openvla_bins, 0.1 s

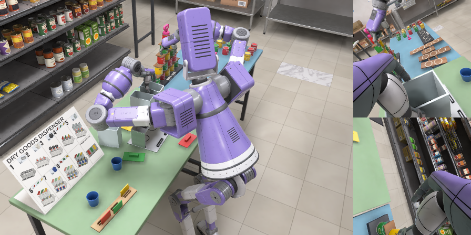R -53 -384 1957, -8 48 88, -99 7 -12, 38, tips 15 10 125, 15 83 126, 6 44 74, -10 40 66. L -129 -159 1697, 14 75 64, -37 64 -67, 35, tips 15 -12 125, 15 -79 125, 7 -45 63, -10 -42 56. Base. Camera 1248, 3 -78 -63

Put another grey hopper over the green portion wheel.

128 128 128 128 128 128 102 128 128 128 128 128 128 128 128 128 128 128 128 128 129 128 128 128 128 53 128 128 128 128 128 128 128 128 128 128 128 128 128 128 128
